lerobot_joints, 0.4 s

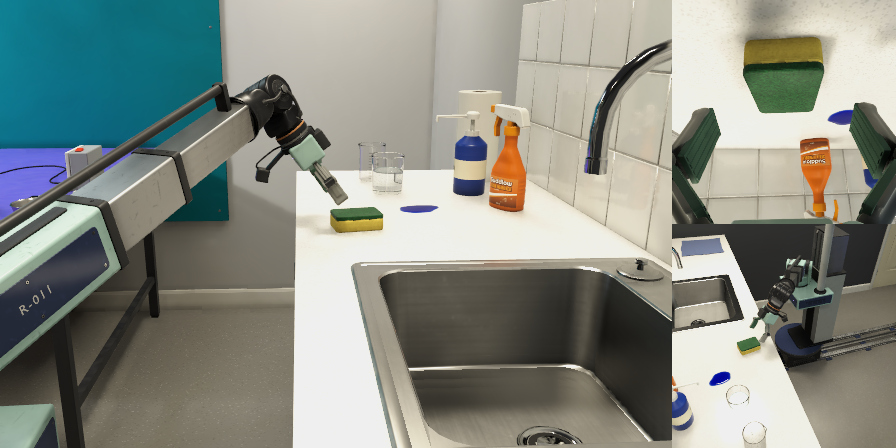R joints -59 107 133 180 -27 -84 49, 561 651 978, 57 7 -82, -13 99 0, 96. Torso joints 454. Base. Camera 442 -538 1266, 9 96 -28, 100 -10 0
{"j1.pos": -59.0, "j2.pos": 106.6, "j3.pos": 132.9, "j4.pos": 180.0, "j5.pos": -26.9, "j6.pos": -84.1, "j7.pos": 49.1, "grip.pos": 100, "t1.pos": 453.7, "forward.pos": 0.0, "left.pos": 0.0, "turn_left.pos": 0.0}

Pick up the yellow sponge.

{"j1.pos": -56.8, "j2.pos": 103.4, "j3.pos": 139.7, "j4.pos": 186.2, "j5.pos": -26.2, "j6.pos": -80.2, "j7.pos": 48.6, "grip.pos": 100, "t1.pos": 453.7, "forward.pos": -0.3, "left.pos": 0.1, "turn_left.pos": 0.0}
